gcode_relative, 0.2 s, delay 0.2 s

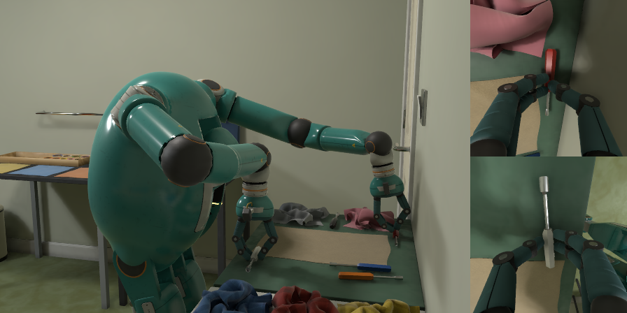R 288 -190 850, 0 -1 -100, -100 -3 0, 13, tips 0 -15 145, 12 14 146, -12 15 146. L 613 109 854, 21 1 -98, 98 0 21, 0, tips 0 7 143, 12 -8 145, -12 -8 145. Base. Camera 572 -1354 1299, -27 95 -17, 96 27 -1

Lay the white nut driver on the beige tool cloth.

T1 G91 G1 X0.0 Y0.0 Z0.0 A0.0 B0.0 C0.0 S0.0
T2 M100 (thumb) 0.0 0.4 0.1
T2 M100 (index) 0.0 -1.2 0.4
T2 M100 (middle) 0.0 -0.8 0.4
